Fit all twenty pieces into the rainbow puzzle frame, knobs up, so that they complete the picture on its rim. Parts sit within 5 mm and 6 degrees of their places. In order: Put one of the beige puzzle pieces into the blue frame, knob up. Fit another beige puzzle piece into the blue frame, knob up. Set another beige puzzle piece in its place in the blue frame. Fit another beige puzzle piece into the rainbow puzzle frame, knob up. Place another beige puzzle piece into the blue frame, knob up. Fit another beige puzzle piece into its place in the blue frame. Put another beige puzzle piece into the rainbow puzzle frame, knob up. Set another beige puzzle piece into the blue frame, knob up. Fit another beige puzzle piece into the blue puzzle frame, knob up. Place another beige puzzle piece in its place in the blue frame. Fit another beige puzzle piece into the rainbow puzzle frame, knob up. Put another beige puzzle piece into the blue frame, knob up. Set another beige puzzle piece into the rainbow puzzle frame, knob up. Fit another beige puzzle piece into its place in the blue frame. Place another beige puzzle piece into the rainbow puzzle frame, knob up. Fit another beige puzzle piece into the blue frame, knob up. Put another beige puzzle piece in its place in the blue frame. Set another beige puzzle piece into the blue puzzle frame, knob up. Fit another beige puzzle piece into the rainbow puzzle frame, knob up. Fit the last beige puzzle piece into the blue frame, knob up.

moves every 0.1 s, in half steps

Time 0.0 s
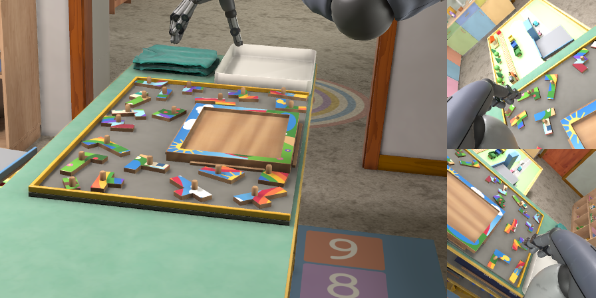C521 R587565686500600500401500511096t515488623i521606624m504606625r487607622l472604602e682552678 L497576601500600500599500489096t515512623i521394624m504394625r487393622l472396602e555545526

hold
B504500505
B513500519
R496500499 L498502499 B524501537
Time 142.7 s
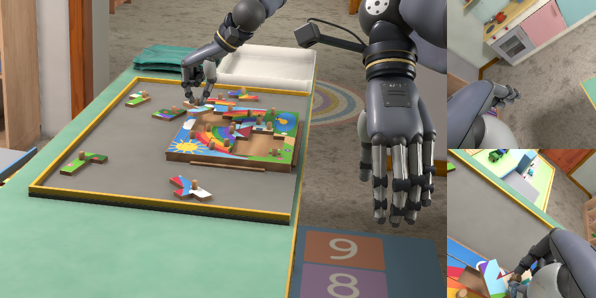C521 R492623650499600498402500521002t515534624i516557626m507544571r490541563l479539556e563541705 L551587453500600500497500600096t515512623i521394624m504394625r487393622l472396602e617531435

R549502474498538501500
R549500474499538498500
R549500474499536498500
R549500474500536500500e476530482
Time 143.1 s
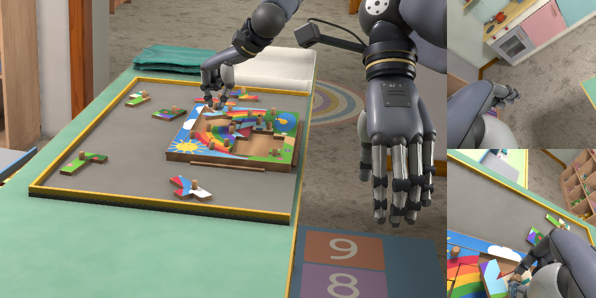C521 R503623644498600497412500548002t515534624i516557626m507544571r490541563l479539556e560547703 L551587453500600500497500600096t515512623i521394624m504394625r487393622l472396602e617531435

R549502474500536500500e473532479
R549500474499536498500
R549502474499538498500
R549500474500538500500
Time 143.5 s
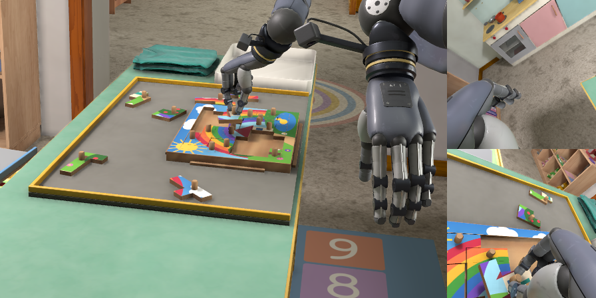C521 R514623638497600497429500571002t516534624i516557626m507544571r490541563l479539556e555554698 L551587453500600500497500600096t515512623i521394624m504394625r487393622l472396602e617531435

R549502475500536500500
R545506477500534500500
R540512478500530500500
R529514483500522500500e486532475
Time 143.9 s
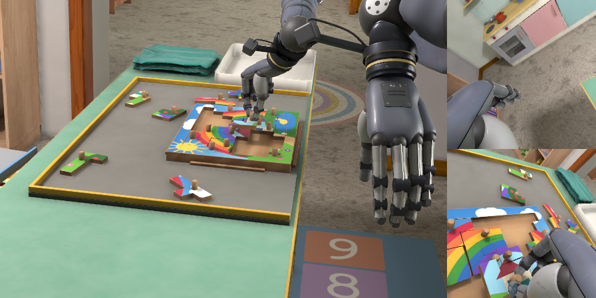C521 R523624633496600497448500585002t516534624i516557626m507544571r490541563l479539556e552565691 L551587453500600500497500600096t515512623i521394624m504394625r487393622l472396602e617531435

R518512491501512498500e487516483
R507506496501506498500e493508491
R502502499500502500500e497500497
hold
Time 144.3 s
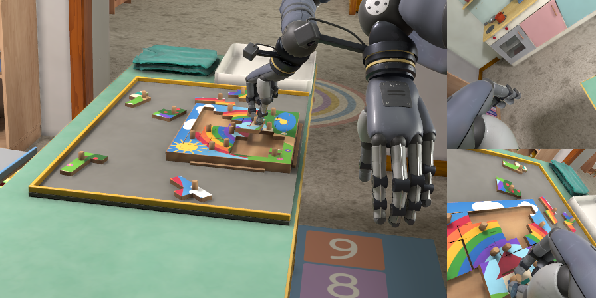C521 R524626632496600498452500588002t516534624i516557626m507544571r490541563l479539556e550567689 L551587453500600500497500600096t515512623i521394624m504394625r487393622l472396602e617531435

hold
R500510500501494502500
R498518501504488505500
R501520502503490503500
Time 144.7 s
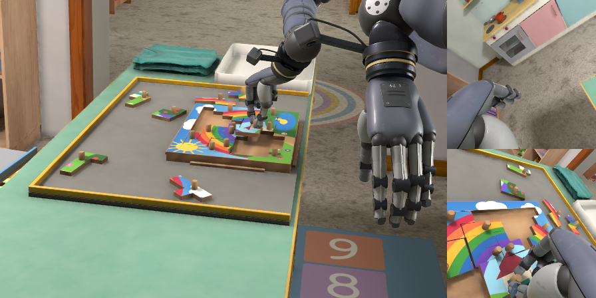C521 R524628633494600500447497585002t516534624i516557626m507544571r490541563l479539556e550567689 L551587453500600500497500600096t515512623i521394624m504394625r487393622l472396602e617531435

R502516499t499503500
R500512500
R500510500
R500510500
